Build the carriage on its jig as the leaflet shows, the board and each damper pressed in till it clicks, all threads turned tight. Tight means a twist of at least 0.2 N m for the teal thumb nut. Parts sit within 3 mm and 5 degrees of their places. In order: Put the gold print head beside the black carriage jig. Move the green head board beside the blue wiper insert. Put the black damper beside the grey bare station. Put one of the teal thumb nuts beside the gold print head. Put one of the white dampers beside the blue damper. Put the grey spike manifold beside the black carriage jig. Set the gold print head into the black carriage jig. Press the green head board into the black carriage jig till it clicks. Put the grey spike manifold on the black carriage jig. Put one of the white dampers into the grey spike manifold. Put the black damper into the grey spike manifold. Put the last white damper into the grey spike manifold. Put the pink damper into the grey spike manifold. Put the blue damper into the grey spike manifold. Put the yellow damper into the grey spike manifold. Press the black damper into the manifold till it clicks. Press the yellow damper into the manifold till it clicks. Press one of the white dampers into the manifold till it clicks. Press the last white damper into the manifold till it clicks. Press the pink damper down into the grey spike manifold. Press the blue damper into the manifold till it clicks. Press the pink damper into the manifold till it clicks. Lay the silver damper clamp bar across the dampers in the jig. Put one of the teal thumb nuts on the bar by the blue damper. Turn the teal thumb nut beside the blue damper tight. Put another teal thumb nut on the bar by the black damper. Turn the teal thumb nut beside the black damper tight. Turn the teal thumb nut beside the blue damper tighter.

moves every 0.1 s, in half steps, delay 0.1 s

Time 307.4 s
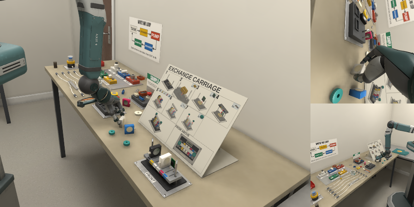C526 R470632479546588489522500598025t514518624i515571626m507545566e444495457

R500490500502500499500t500491500i500512500m500500502
R500480500t501492500m500499505
R500464500501502502500t501496500i501507499m500499505
R500456500500504504500t501500500m499499505
R500472500502506506500
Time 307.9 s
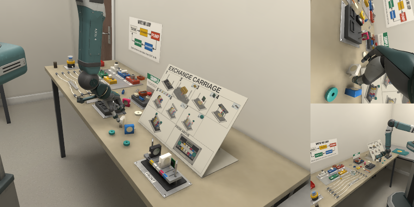C526 R470626480546588490523500597038t515511624i515582625m507544571e443491456

R500494500503508508500i500499500m500500502
R502504499502506506500
Rm500500501
hold
hold
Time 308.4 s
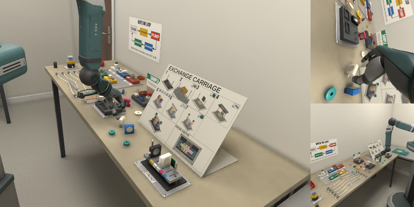C526 R470624479541590489527500596036t515511624i515581625m506543574e442487455

R503514498497492492500t500505500i500495500
R505526497496486486500
R503528498497490488500i500495500
R501522497t500504500i500495500
R499512498t500504500
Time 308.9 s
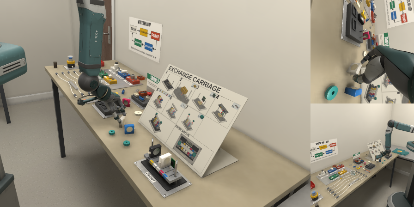C526 R471630479549587490520500598029t515516624i515576625m506543574e444494456

R500504500i500496500
Rt500504500i500496500
R500502500t500504500i500496500
Rt500499500i500501500
Rt500503499i500497499m500500499
R500500500500502504500t500506499i500494499m500500497
R503502501505516516500
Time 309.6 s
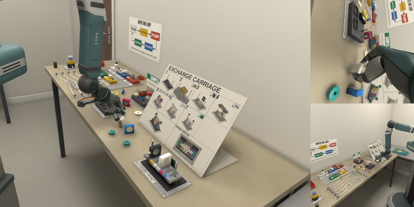C526 R471630479548587490521500598023t515520624i515572625m506543574e444494457

R506502501509528525500m500500497
R504502500506520520500i501494499m500500497
Rt502506499m500500497
R500502500m500500497
R500500500500500500500
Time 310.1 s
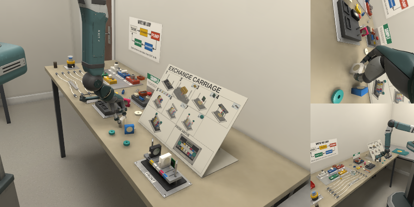C526 R471631479535593487534500594022t515521624i515571625m506543568e444492455

R500492500m500500497
R500480500
R502462496500502500500
R509444487500504500500m500501499
R523436462500510500500
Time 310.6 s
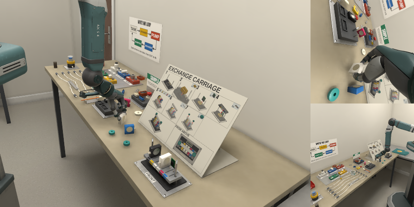C526 R471625478535593487535500594022t515520624i515571625m506543565e443488454

R538434437499516498500
R550442418499520498500
R555452408499524498500
R559460403499526498500
R562464401497526499500
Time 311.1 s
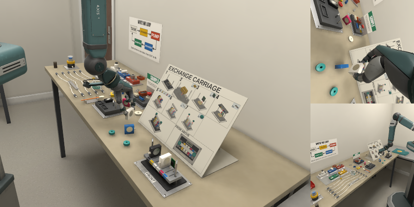C526 R482609459533593481551499586023t515520624i515571625m506544565e446472440

R563466398496526498500
R563470398498526497500
R563476398498526497500
R562480396497526499500
R562488393497524499500
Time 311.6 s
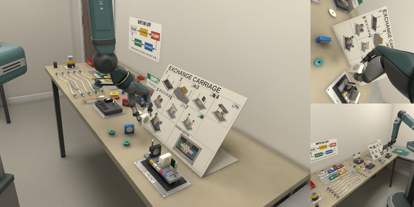C526 R498601433529592472570500571023t515520624i515571625m506544565e450465421

R562496396498524497500
R555510405498522497500
R548524419498518497500
R529538448
R511542476497504499500
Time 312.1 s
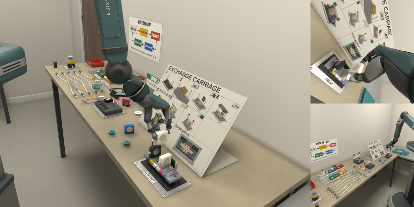C526 R513605408524591466583499556023t515520624i515571625m506544565e457470405

R503528493
R499510498500500500500
hold
hold
R501500502
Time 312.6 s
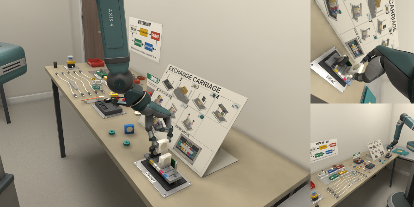C526 R513609407524591465583500556023t515520624i515571625m506544565e459473405

R501502502
R500506500497498499500
R500510500
R500522500
R500532500
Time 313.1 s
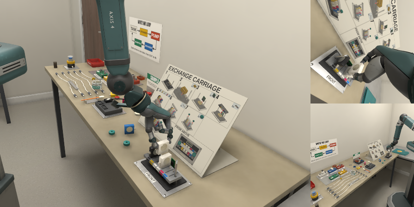C526 R513610407524590465582500557023t515520624i515571625m506544565e460475405

R501536502t499506499
R500534500500500500500
R500524500
R500516500
R500512500
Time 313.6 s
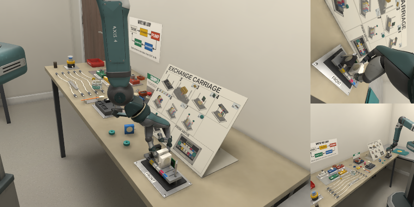C526 R513619407524590465582500557023t514521624i515571625m506544565e463482405

R500510500
R500506500
hold
Rt501506499
hold
Rt501504500i500496500
Rt500501500i500499500
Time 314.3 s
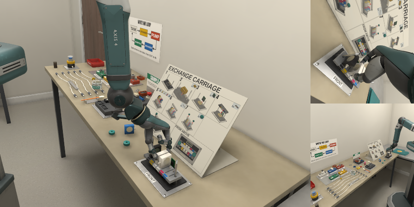C526 R513620407524590465582500557023t514521624i515571625m506544565e464484405

R500500500t500499500i500501500
R500498500t500497500i500503500
hold
R500492500
R498484501i500502500m500499504
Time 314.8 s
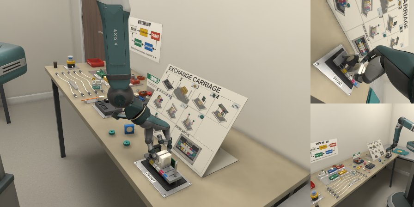C526 R513620407524590465582500557027t514518624i515574625m506544565e464483405

R494468509499498498500m500500506
R488454522500494496500m500500506
R471456552500488493500t501500500i500501500m500500505
R456466580501480487500m500500504
R450480596502474485500
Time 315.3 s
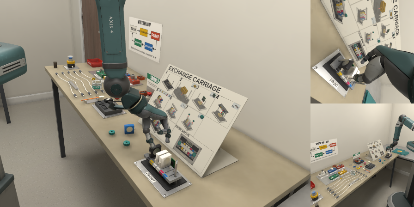C526 R510611413529590466579498561028t514517624i515576625m506544571e460476409

R448490604503472486500
R449496609504472488500
R453500611505472490500
R454506613507474493500
R456508614508476495500
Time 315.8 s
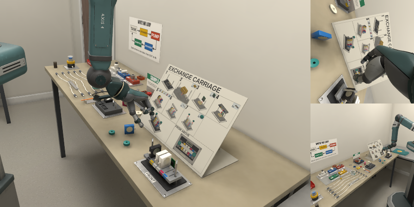C526 R498608441547585478561487578028t515517624i515577625m506544574e456477426

R458510612509476499500
R459510614507478503500
R461512613507480507500
R462512615506484510500
R463514616507486515500
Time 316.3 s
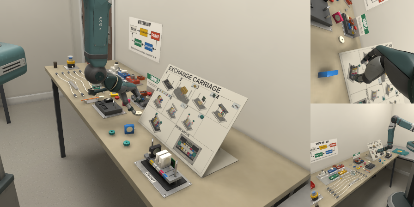C526 R487611474549587495542481589028t515517624i515577625m506544574e446481447

R465514615504488517500
R465514615501490521500
R465514615500492522500
R466516617498494523500
R467518616496498527500
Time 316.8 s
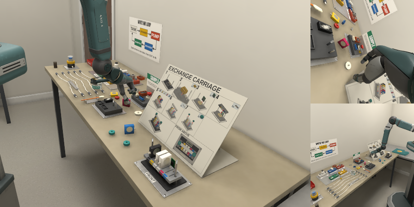C526 R477616505533594500536487592028t515517624i515577625m506544574e436484459

R469520608495500525500
R472524597494500520500
R478530569495502515500
R485530543497502509500
R491518520
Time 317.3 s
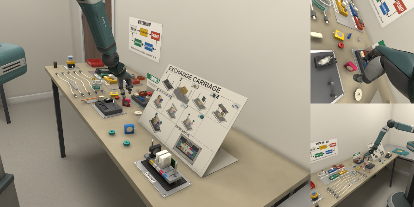C526 R471622527515599495538499592028t515517624i515577625m506544574e431493466

hold
R498500501500500500500
hold
hold
R502504499t500505500i500495500
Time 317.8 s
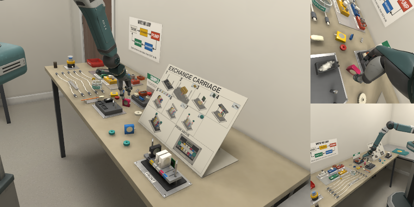C526 R470624530513599494538500592028t515517624i515577625m506544574e431496468

R503510501502500499500
R503514501i500495500
R500514500t500503500i500495500
R500512500t500503500i500495500
R500510500i500495500
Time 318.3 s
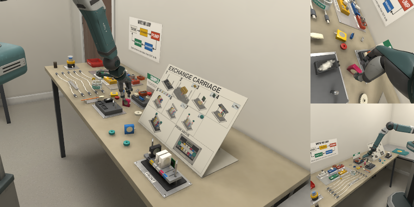C526 R470627530514599495538500592020t515522624i515570625m506544574e431499468

R500508500t500503500i500495500
R500508500t500503500i500495500
R500508500t500503500i500495500
R500508500t500503500i500495500
R500506500t499504500i500495500
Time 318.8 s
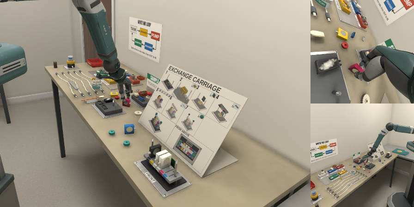C526 R470630530514599495538499592012t515526624i515563626m506544574e431501468

Rt500504500i501495500
R500502500t500504500i501495500
Rt500504500i501495500
Rt500499500i500498499
Rt500503499i500495498m500500499
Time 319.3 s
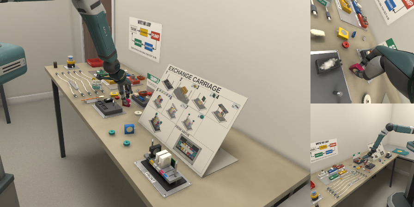C526 R470630530514599495538499592006t515531624i516558626m506544574e431501468

Rt501506498i501493497m500500497
Ri501495498
Ri501495499m500500497
R500502500m500500497
R502502499501502502500m500500497
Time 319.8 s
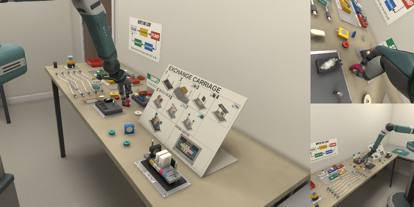C526 R470630530514599495538499592005t515531624i516557625m506544571e431501469

R502502499504514509500t500505499m500500497
R503502498507528519500m500500497
R505502497512536523500
R505504497514536522500
R505504497516536521500
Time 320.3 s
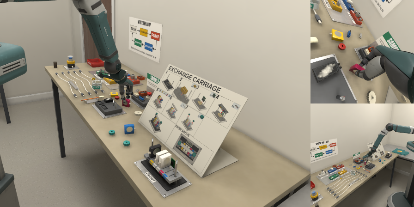C526 R470631530502600499554500584005t514531624i516557626m506544567e432501468

R504504495517536520500
R504504495517536520500t503505499i500496498
R501504494519536519500
R501504494522536516500
R501504494525536517500
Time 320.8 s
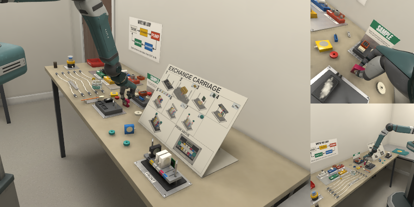C526 R470631530485597520580500559005t515531624i516557625m506544566e434502467

R500504493527536516500
R502506492531536516500
R500506493537536514500
R499506491542534514500
R499508491548532512500
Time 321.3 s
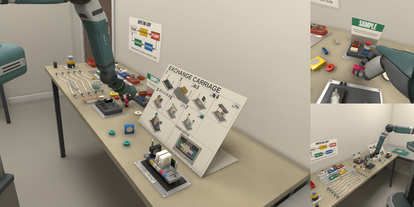C526 R470631529483586549594500533005t516530624i516557625m506544566e435505467

R499508491550528511500
R498506494533518507500
hold
hold
hold
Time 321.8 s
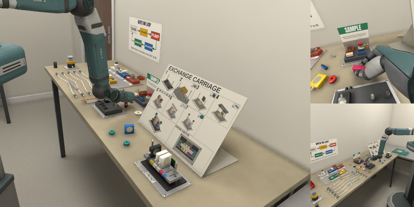C526 R470632529489565576599501514005t516530624i516557625m506544566e436514467

hold
hold
R503502501t499505499
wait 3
R500500500t499503500i500498500
Rt501500500i500500501
R501498502t500498500i500502500
R501496502t500496499i500504499
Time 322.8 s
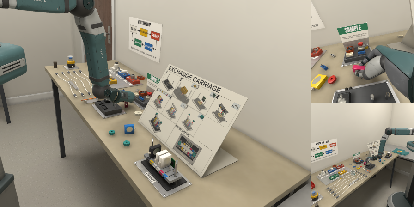C526 R471632529489565575599501514007t516530625i516557626m506544566e436514467

R500488500t499489500i499514499m500500502
R500478500499498498500t499481500i499524500
R501466502492492491500t499486500m500500502
R503458505484484482500t500492500i500512500m500500506
R504464509472472468500
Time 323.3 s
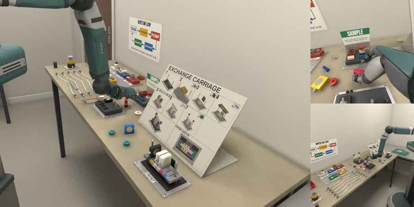C526 R471626529490568572598496518035t515513624i515580625m506544568e436509467

R504472514462462456500
R500480512456456450500m500500502
R497484509455452448500
R493488507455450448500
R492492505456450450500
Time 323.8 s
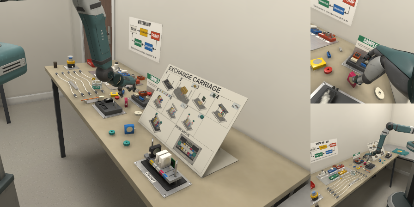C526 R472620530506593537572471563037t515512624i515582625m506544574e434498466

R490496506458448449500
R489500505458446449500
R488502503460446449500
R487506501460446449500
R488510500464450452500
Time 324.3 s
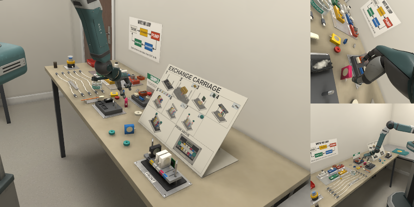C526 R470620530536592512524478595037t515512624i515582625m506544574e431495468

R492514498467454457500
R493520500477464467500
R496522500483476478500
R497516499491488489500
R500506500498496497500
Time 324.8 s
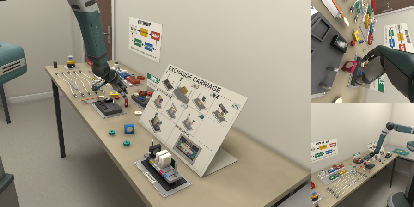C526 R470625530560579508487499599037t515512624i515582625m506544574e428498470

R500500500
hold
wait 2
R496512500501498497500t500505500i500495500
R494524502500494496500
R496526500500496496500i500495500
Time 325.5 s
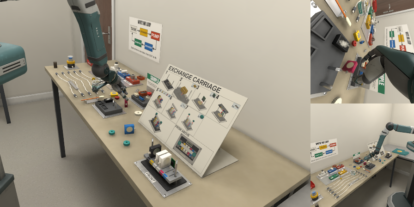C526 R469626530561579509486499599035t515512624i515581625m506544574e428500470

R498520501t500504500i500495500
R499512498t500504500i500496500
R499506498t500504500i500496500
R500502500t500504500i500496500
Rt500504500i500496500
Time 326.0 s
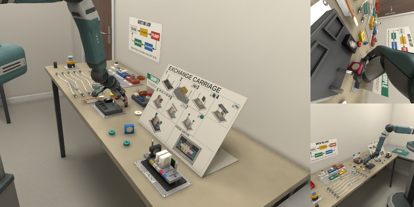C526 R469630530562577510484500599025t515519625i515574625m506544574e428504471

Rt500501500i500499500
Rt500505499i500496499m500500499
R500500500499502503500t500506499i500494499m500500497
R501500502499512517500t500507499i500493499
R505500504498524530500i501493499m500500497
R507500503498528534500m500500497
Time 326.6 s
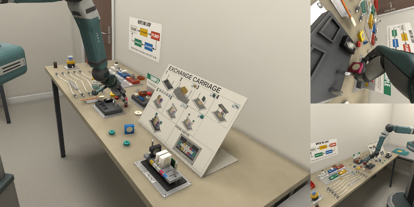C526 R469630530554584505493499600022t514521624i515572625m506544571e429503471

R506502501499528532500m500500497
R503502501499516520500t502507499m500500497
hold
R498502501500500500500m500500497
R500500500
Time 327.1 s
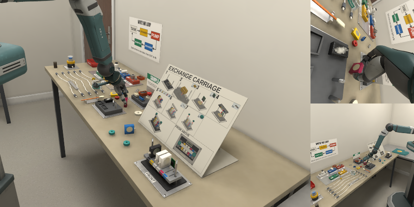C526 R469631530541591498506500600022t515521624i515572625m506544567e429502470

R500492500
R502482499
R503464491500502500500
R510450475500504500500
R521448448500508500500
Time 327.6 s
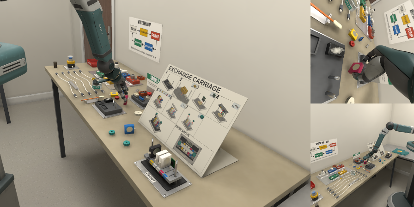C526 R470625529541591498507500600022t516521624i515572625m506544565e429498469

R535452421499512498500
R543458404499514498500
R545466395499516498500
R547472392499518498500
R549474390499520498500
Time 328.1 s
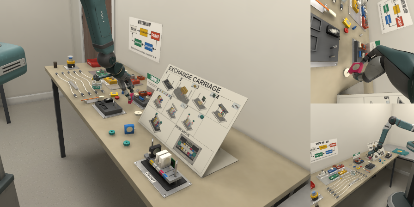C526 R479614506542591492519500598022t516521624i515572625m506544565e435483459

R547474389497520499500
R546476387497520499500
R546478387499522498500
R547478389499522498500
R546480387497522499500
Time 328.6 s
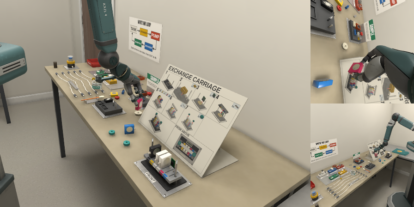C526 R490607476540590483538500592022t516521624i515572625m506544565e443473445

R546480387497524499500
R545482385499524498500
R545484385498524497500
R547486384499526498500
R545488385499526498500
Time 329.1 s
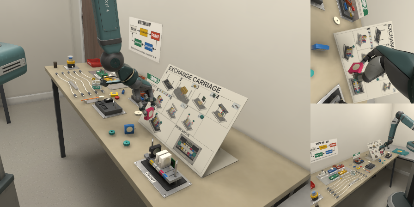C526 R502602446537589473558501582022t516521624i515572625m506544565e449468428

R544492384499526498500
R544494384499526498500
R544498384499526498500
R544504386498524497500
R540514396498522497500
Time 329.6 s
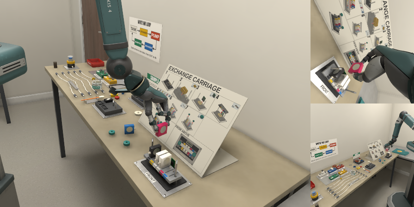C526 R513601416530589465576500565022t516521624i515572625m506544565e454467411

R533524410499518498500
R520534442499510498500
R509538473499504498500
R502526492
hold
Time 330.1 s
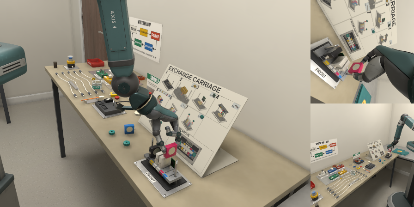C526 R519608400527588461583500556022t516521624i515572625m506544565e460475401

R499500498500500500500
hold
hold
R500502500
R499502498499498498500
R499504498
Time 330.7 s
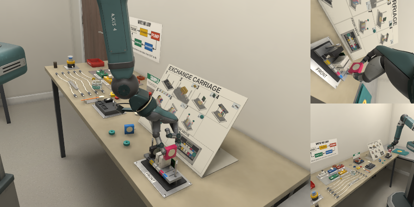C526 R519609400527588461583500556022t516521624i515572625m506544565e460476401

R499508498
R499520498
R497534499
R500536500
R500532500
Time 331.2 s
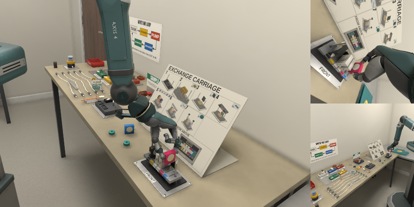C526 R519615399528587460582500557022t516521624i515572625m506544565e463480401

R500524500
R500518500
R499514498500500500500
R500510500
R500506500t499507499m500501499
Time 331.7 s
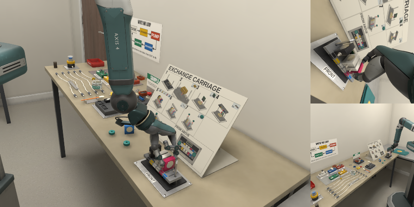C526 R519620399528587460583500556022t516521624i515572625m506544565e465486401

hold
R500502500
hold
Rt501505499i500495499
R500500500t500502500i500498500
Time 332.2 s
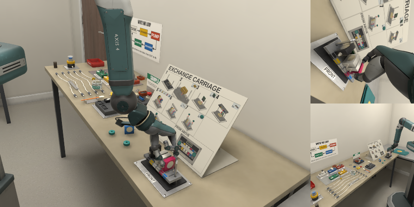C526 R519620399528587460582499557023t514521624i515572625m506545564e465486401

Rt500499500i500501500
R500498500t500497500i500503500
Rt500497500i500503500
R500492500
R498484501m500499503
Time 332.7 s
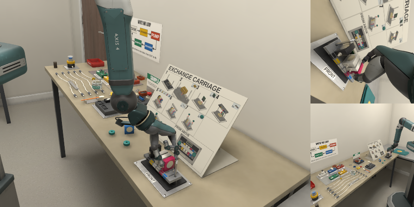C526 R519620399528587460582500557027t514518624i515575625m506545564e465486401

R494472509497494499500t501499500i500501500m500499506
R484464522493488497500m500499507
R465466549490476495500m500500506
R448476574483466492500m500500504
R439486589480458491500
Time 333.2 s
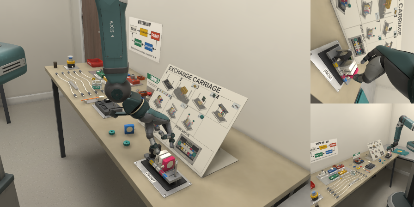C526 R513612407536584459574501567028t515517624i515576625m506544572e462479404

R435494594480456491500
R434502597480454491500m500500501
R435508599481454493500
R436514600482454495500
R439518601484456494500
